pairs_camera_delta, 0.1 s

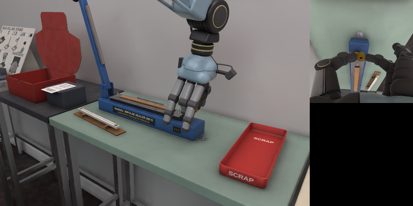R 114 24 777, -7 91 41, -58 30 -76, 20, tips 0 -23 157, 30 96 175, 0 20 160, -30 95 176. Base. Camera 382, 0 -94 -35

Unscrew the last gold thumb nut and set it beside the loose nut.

position x=+6 y=+27 z=+4 rotation rx=-0.6 ry=+0.2 rz=+1.0 grip=-15 thumb thumb_x=+0 thumb_y=+5 thumb_z=-2 index index_x=+0 index_y=-1 index_z=+1 middle middle_x=+0 middle_y=-9 middle_z=-4 ring ring_x=+0 ring_y=+0 ring_z=+0 | base forward=+0 left=+0 turn_left=+0.0
